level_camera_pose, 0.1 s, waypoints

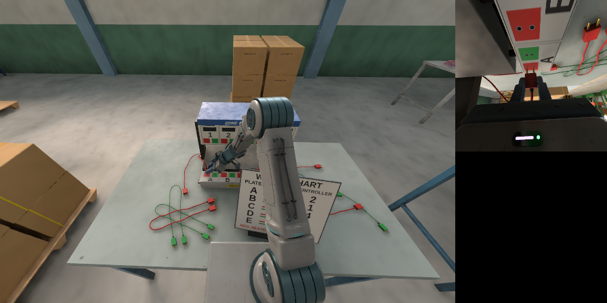R -108 662 527, -70 72 2, -3 0 -100, 24. Base. Camera 765, 0 70 71, 100 0 0
R473666382430572502497500400024 B500500500

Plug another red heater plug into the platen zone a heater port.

R473666381430572502497500400000
